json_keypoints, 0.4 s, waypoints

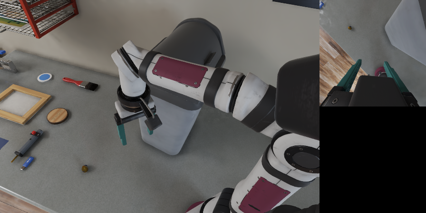R 269 135 326, -1 -2 -100, 0 -100 2, 68. Camera 4 233 766, 57 -35 -75, -46 -89 7
{"arm": {"points": [269.5, 136.5, 446.3, 268.6, 178.6, 325.6, 268.6, 90.6, 327.0]}}

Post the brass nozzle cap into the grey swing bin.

{"arm": {"points": [318.2, 198.8, 373.0, 318.2, 238.8, 253.0, 318.2, 158.8, 253.1]}}
